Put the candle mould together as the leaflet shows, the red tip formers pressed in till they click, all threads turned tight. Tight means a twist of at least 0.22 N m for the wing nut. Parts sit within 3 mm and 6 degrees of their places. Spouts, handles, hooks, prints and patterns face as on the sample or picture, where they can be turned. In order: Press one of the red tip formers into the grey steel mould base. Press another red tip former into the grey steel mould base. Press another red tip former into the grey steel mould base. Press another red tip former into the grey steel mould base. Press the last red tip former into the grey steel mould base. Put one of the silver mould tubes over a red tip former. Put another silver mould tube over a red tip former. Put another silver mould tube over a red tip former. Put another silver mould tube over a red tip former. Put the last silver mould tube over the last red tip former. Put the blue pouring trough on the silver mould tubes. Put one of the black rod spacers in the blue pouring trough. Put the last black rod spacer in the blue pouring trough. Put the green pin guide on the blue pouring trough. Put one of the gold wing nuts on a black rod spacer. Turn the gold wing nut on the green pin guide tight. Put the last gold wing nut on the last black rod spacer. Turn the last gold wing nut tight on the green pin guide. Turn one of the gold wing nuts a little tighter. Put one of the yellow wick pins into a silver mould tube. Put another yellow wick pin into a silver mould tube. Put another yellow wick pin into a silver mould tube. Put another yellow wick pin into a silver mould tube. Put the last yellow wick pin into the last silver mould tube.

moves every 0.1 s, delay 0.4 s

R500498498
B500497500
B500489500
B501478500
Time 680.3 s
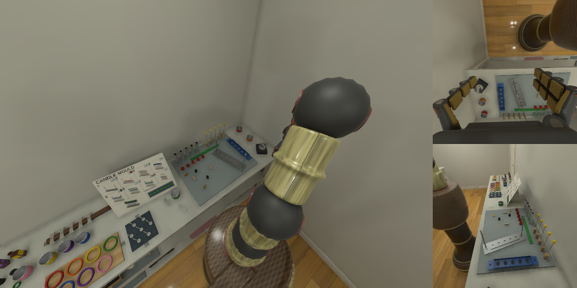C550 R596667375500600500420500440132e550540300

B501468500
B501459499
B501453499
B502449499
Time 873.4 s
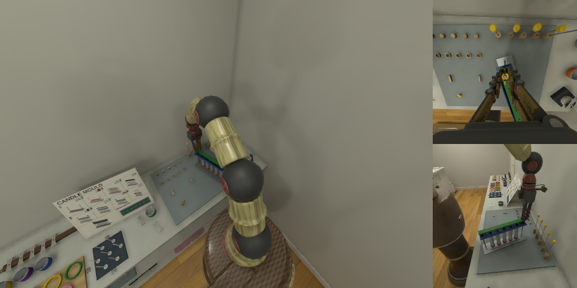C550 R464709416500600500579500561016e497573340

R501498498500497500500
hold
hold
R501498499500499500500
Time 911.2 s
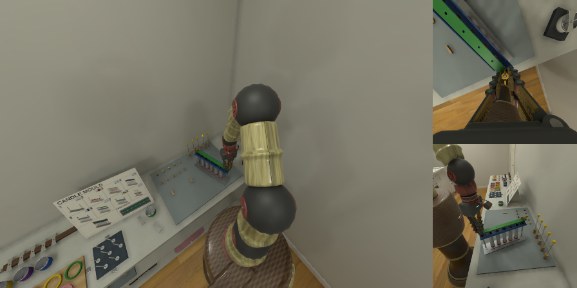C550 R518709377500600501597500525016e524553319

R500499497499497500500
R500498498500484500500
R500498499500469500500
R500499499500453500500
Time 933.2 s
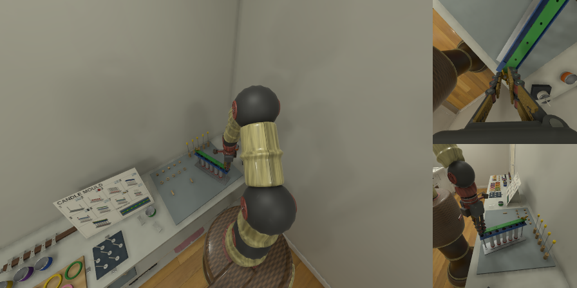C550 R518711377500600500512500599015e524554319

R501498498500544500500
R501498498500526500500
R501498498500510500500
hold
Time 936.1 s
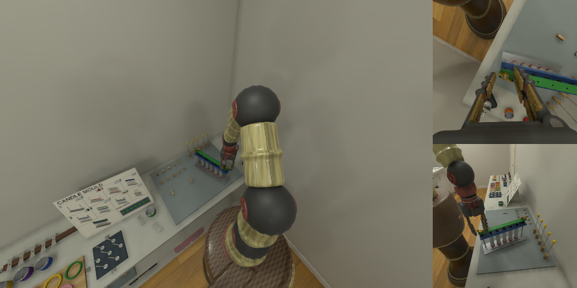C550 R518711377500600501403500523045e524554319

R500498499500437499500
R500498499500437500500
R500499498500438500500
R500499499500438500500
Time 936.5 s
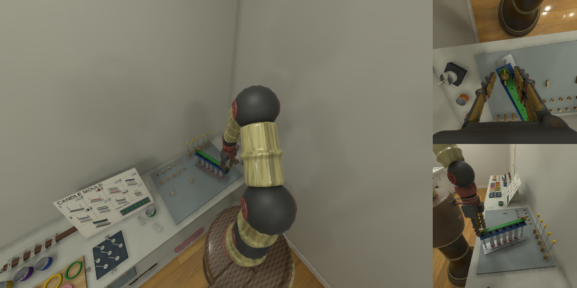C550 R518711377500600500421500439045e524554320

R500498499500437500500
R499499498500437500500
R499499498500438500500
R500499498500439500500
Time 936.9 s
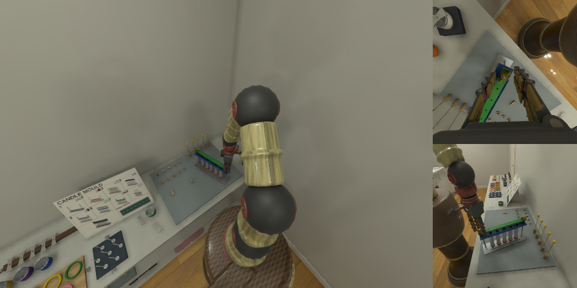C550 R518711377500600500498500400045e524554320

R500499498500447500500
R500499498500458500500
R500499497500476500500
R500499497500491500500
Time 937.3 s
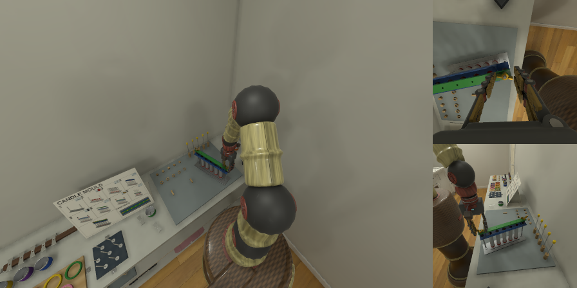C550 R518711377500600500577500436045e524554320

R500499498
hold
R500499499500500500464
R500499499500499500500
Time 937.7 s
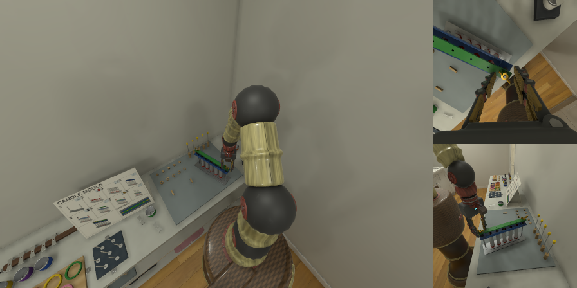C550 R518711377500600500600500491045e524554320

R500499499500498500500
hold
hold
hold
R500499498500502499500
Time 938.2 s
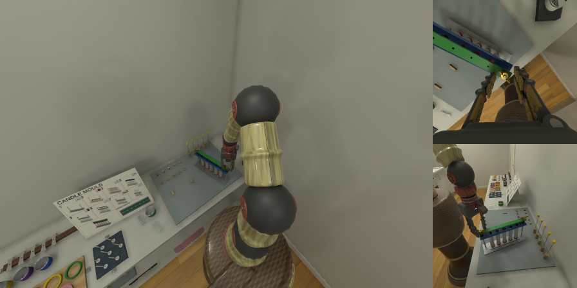C550 R518711377500600500600500493045e524554320

R501499498500511499500
R500499499500523500500
R500499499500540500500
R501498498500554500500
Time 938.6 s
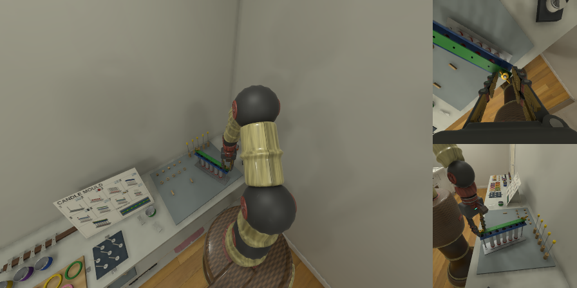C550 R518711377500600500600500494032e524554320

R501498498500561500500
R501498498500563500493
R501498498500563500500
R501498498500563500500
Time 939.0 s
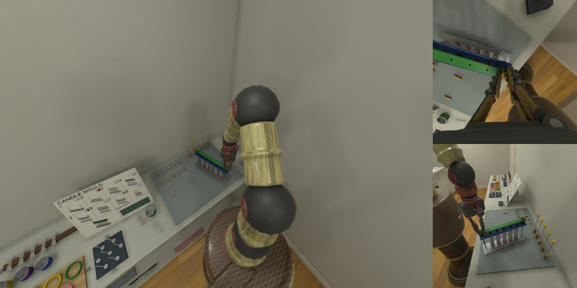C550 R518711377500600500593500463016e524554320

R501498498500563500500
R501498497500563500500
R500498497500563500500
R500498497500564500500
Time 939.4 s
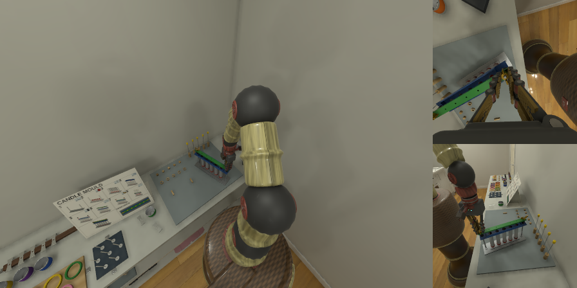C550 R518711377500600500531500405015e524554320

R500498497500564500500
R500499498500563500500
R500499498500563500500
R500499498500563500500
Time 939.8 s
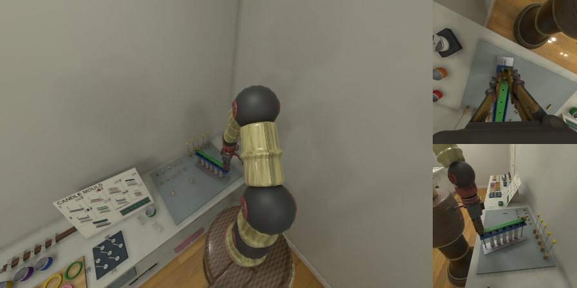C550 R518711377500600500446500416015e524554319

R500499498500563500500
R500499498500563500500
R500499498500563500500
R500499498500563500500
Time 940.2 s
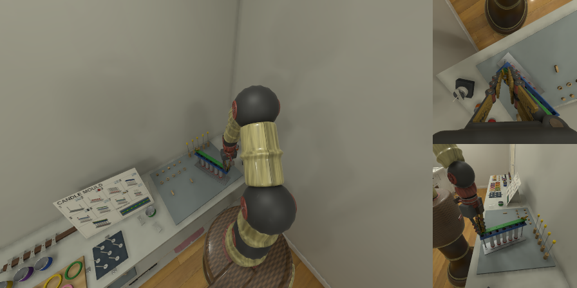C550 R518711377500600500401500490015e524554320

R500499498500563500500
R500499498500563500500
R500499498500563500500
R500499498500561500500
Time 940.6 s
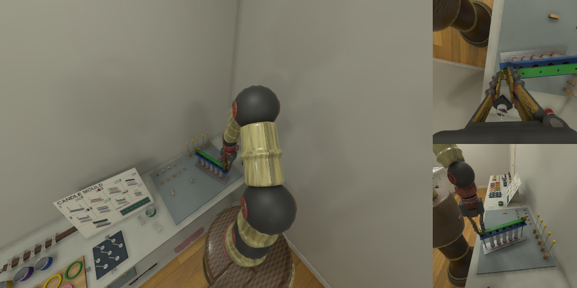C550 R518711377500600500430500571015e524554320

R501499498500549500500
R501499498500537500500
R501499498500531500500
R501499498500529500500
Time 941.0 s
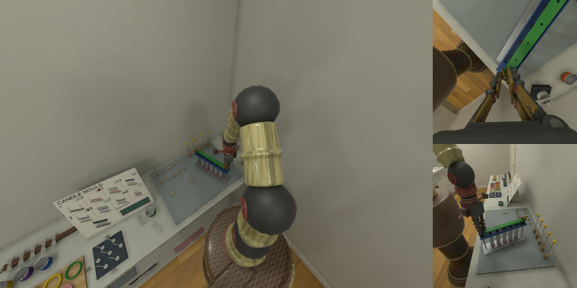C550 R518711377500600500512500599015e524554320

R501499498500525500500
R501499498500519500500
R501499498500511500500
hold
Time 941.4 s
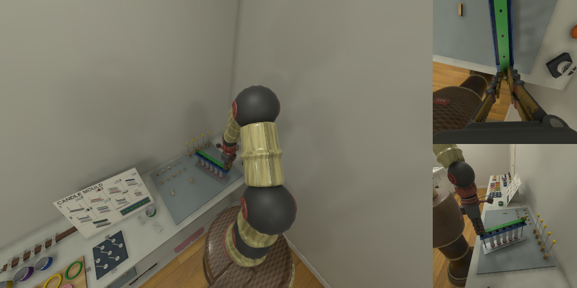C550 R518711377500600500565500576015e524554320

hold
R501499498500510500500
R501499498500520500500
R501499498500524500500
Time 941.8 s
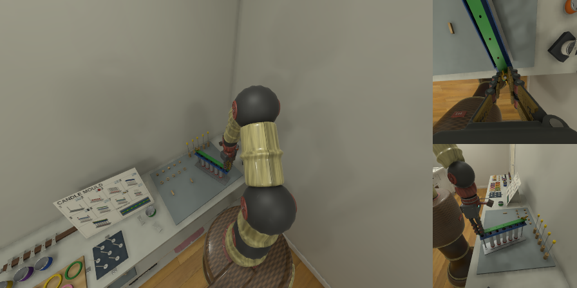C550 R518711377500600501583500556015e524554320

R501499498500523500500
R501498498500515500500
Re497500508
hold
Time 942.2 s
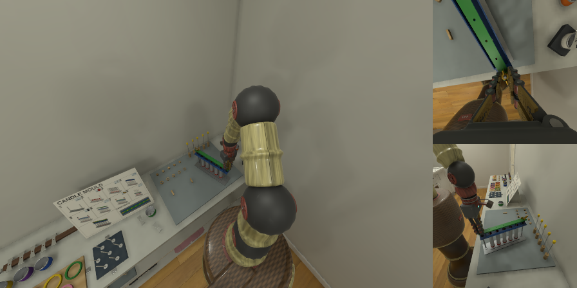C550 R518711377500600501590500544015e524554320

hold
R501498498500500499530
R501498498500498499500
hold
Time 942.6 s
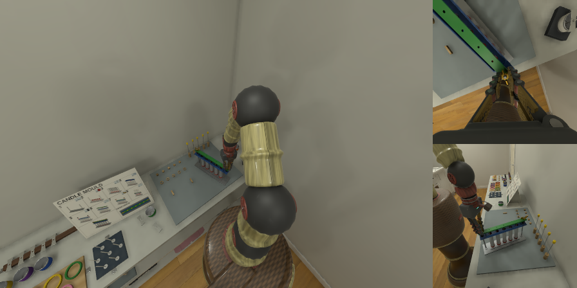C550 R518711377500600501597500525015e524554320

hold
hold
R500499499499498500500
R499499500500488500500
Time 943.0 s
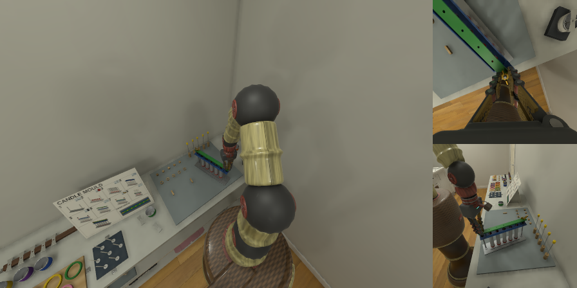C550 R518711377500600501597500526015e524553320

R499499500500475500500
R499498499500458500500
R500498499500446500500
R500498499500439500500
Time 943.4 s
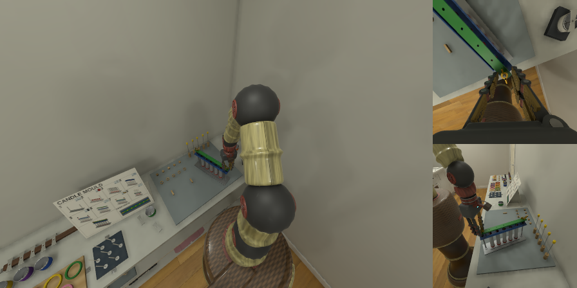C550 R518711377500600500596500527039e524553321

R500498499500438500500
R500498499500437500500
R500498499500437500500
R500500497500437500500
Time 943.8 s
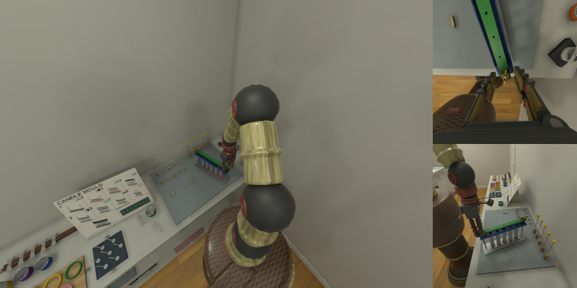C550 R518711377500600500569500572045e524554321

R499500498500438500500
R499500498500438500500
R500500498499437500500
R500500497499437500500
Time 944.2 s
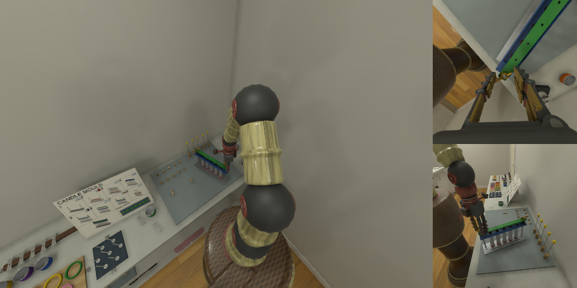C550 R518711377500600500487500599045e524554321

R500500498500440499500
R500500497500451499500
R500500497499464499500
R500500497499480500500
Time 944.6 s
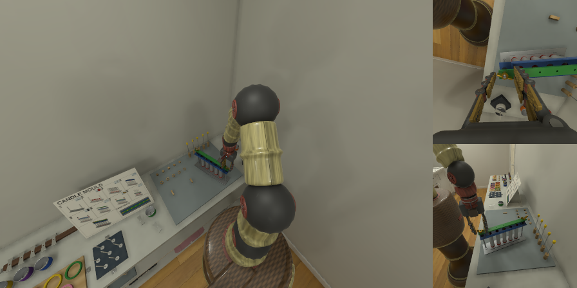C550 R518711377500600501415499552045e524553320

hold
hold
hold
R501500498500500499464
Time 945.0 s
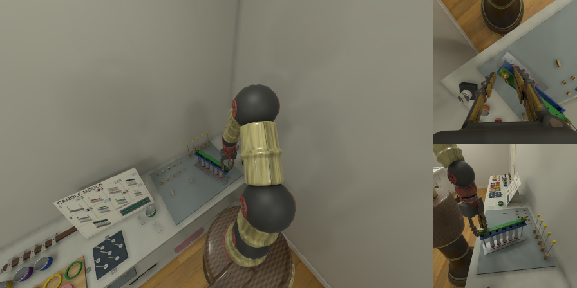C550 R518711377500600501401500484045e524553320

R501500498500499499500
hold
hold
hold
hold
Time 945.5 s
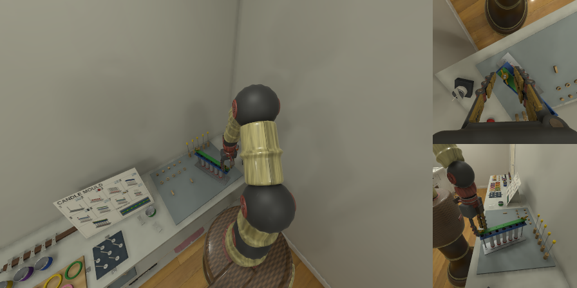C550 R518711377499600501403500477046e524553320

hold
hold
hold
R500499500500507500500
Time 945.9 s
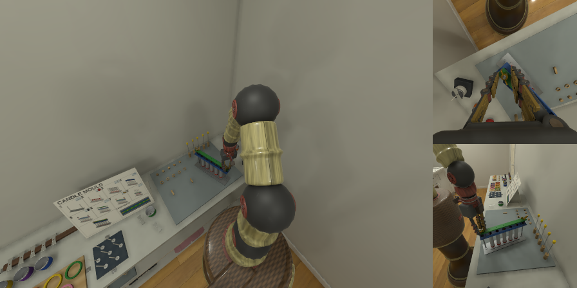C550 R518711377500600501403500476025e524553321

R500499500500514500500
R500499500500517500500
R500499500500517500500
R500499500500518500500
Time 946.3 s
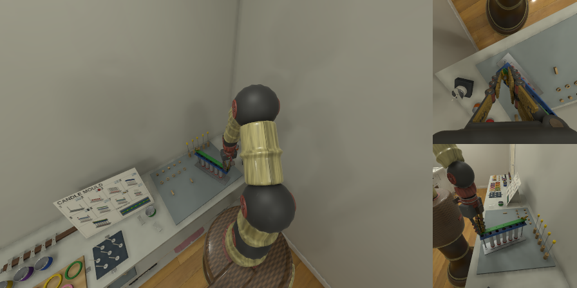C550 R518711377500600500403500476016e524554321

R500499500500518500500
R500499500500513500500
hold
hold
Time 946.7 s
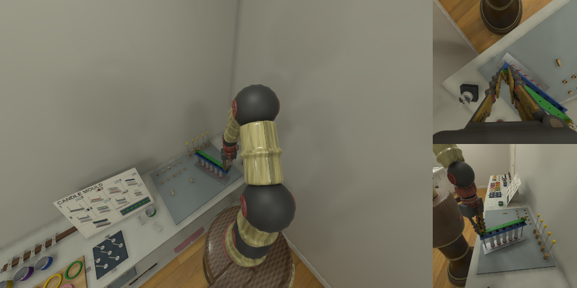C550 R518711377500600500400500494016e524554321

R500499500501500500521
R500499500501499500500
hold
hold
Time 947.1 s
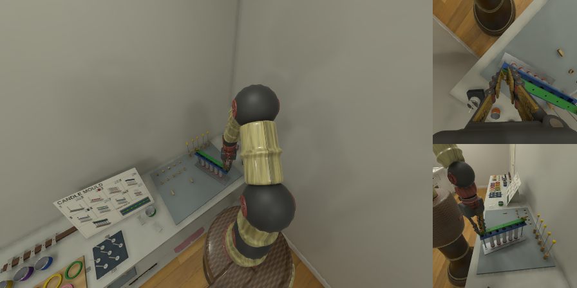C550 R518711377500600500400500510016e524554321

hold
R500498499
R500494499
R500488500500500500500
